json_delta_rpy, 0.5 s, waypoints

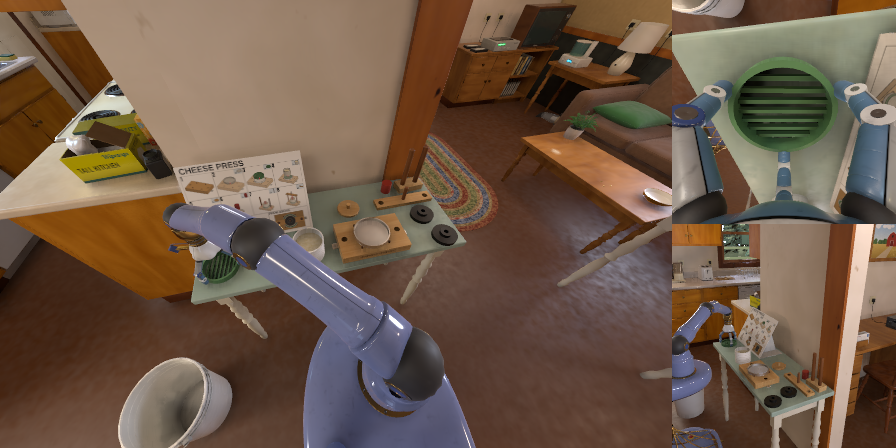R 466 479 25, 1 0 -100, 86 -52 1, 118, tips 0 -68 147, 58 33 147, -57 33 147. Base. Camera 16 139 717, 63 -10 -77, -16 -99 0

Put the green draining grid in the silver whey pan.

{"arm": {"position": {"x": 3.9, "y": -46.7, "z": 56.1}, "rotation": {"roll": 0.1, "pitch": -0.1, "yaw": 0.5}, "grip": 0.73, "thumb": {"thumb_x": 0.0, "thumb_y": 16.4, "thumb_z": 0.8}, "index": {"index_x": -21.0, "index_y": -12.2, "index_z": 0.8}, "middle": {"middle_x": 21.5, "middle_y": -12.4, "middle_z": 0.7}}}
